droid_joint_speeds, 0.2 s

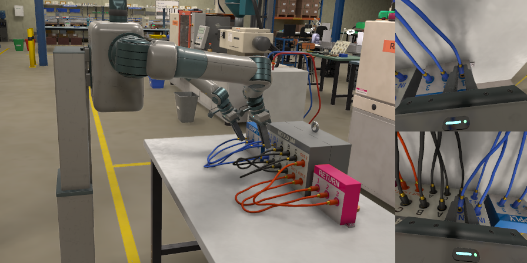R joints 85 -2 -112 70 -109 63 -99, 713 92 986, 34 0 -94, 0 100 0, 17. L joints 75 52 -108 91 -133 43 64, 714 382 931, 50 0 -86, 0 100 0, 17. Torso joints 895. Base. Camera -98 -1466 1544, 29 92 -28, 96 -29 3

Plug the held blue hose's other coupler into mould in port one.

[-0.02, -0.03, 0.02, -0.14, 0.04, -0.02, -0.12, 1.00, 0.01, -0.05, 0.01, -0.10, 0.07, -0.03, -0.07, 1.00, 0.000, 0.000, 0.000, 0.00]
